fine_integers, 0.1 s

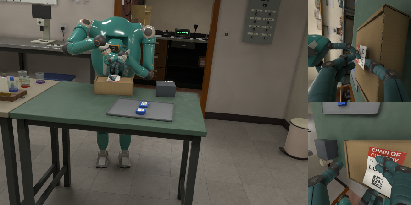R 529 26 939, 3 52 -85, 1 -86 -52, 77, tips 0 -48 145, 12 45 147, -12 46 147. L 454 -8 931, 90 -24 -35, -36 1 -93, 21, tips 0 21 146, 12 -17 147, -12 -17 147. Base. Camera 2216 6 1334, -94 14 -32, 12 99 7
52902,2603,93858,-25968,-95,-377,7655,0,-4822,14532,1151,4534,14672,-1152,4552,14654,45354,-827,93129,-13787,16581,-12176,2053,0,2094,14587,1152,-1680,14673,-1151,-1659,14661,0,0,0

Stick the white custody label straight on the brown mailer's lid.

53161,2482,92894,-25888,-151,-423,9021,0,-4811,14456,1152,5767,14650,-1151,6103,14637,44715,-904,93330,-13678,16791,-12397,578,0,1681,14422,1151,-1683,14688,-1152,-1714,14718,13,6,-1
